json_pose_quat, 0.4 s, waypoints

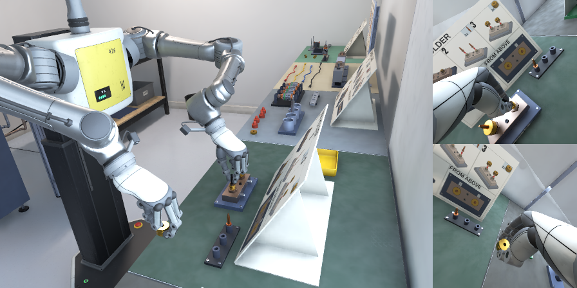R 580 -416 142, 0 0 -100, 100 -8 0, 20, tips 16 32 133, 26 69 135, 6 69 135, -11 47 60. L 617 -105 81, 0 0 -100, -97 26 0, 0, tips 17 -40 134, 17 -60 135, 7 -47 77, -10 -44 69. Base. Camera 926 -837 589, -39 81 -44, 91 40 -7
{"right": {"position": [0.580, -0.416, 0.142], "rotation": [0.001, -0.736, -0.677, 0.001], "gripper": 0.020, "thumb": [0.016, 0.032, 0.133], "index": [0.026, 0.069, 0.135], "middle": [0.006, 0.069, 0.135], "ring": [-0.011, 0.047, 0.060]}, "left": {"position": [0.617, -0.105, 0.081], "rotation": [0.000, 0.608, -0.794, -0.001], "gripper": 0.000, "thumb": [0.017, -0.040, 0.134], "index": [0.017, -0.060, 0.135], "middle": [0.007, -0.047, 0.077], "ring": [-0.010, -0.044, 0.069]}, "base": [0.000, 0.000, 0.000]}

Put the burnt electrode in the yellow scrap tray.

{"right": {"gripper": 0.005, "thumb": [0.011, 0.059, 0.123], "index": [0.024, 0.055, 0.131], "middle": [0.007, 0.056, 0.129]}, "left": {"position": [0.617, -0.105, 0.106], "thumb": [0.017, -0.047, 0.132], "index": [0.018, -0.053, 0.133], "middle": [0.007, -0.047, 0.073], "ring": [-0.010, -0.044, 0.064]}}
